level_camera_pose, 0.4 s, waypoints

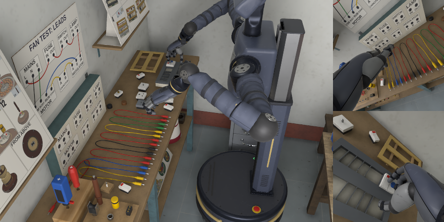R 13 1081 1804, 9 100 -3, -96 10 26, 32, tips 15 13 125, 15 77 125, 6 44 74, -10 40 66, -21 39 60. L -46 879 1091, 0 100 0, 99 0 -16, 0, tips 64 -96 80, 23 -80 105, 5 -84 111, -13 -78 106, -31 -69 91. Base. Camera 1947, -2 63 78, 100 3 0
R503770701509600497404510526032t500500500i500500500m500500500r500500500l500500500 L489720523500600500599500484000t500500500i500500500m500500500r500500500l500500500 B500500500

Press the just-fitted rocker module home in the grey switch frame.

R501768698513599496404513525040t500498500i501512501r500500499 L488720523500600500599500484000t501500499i500499501
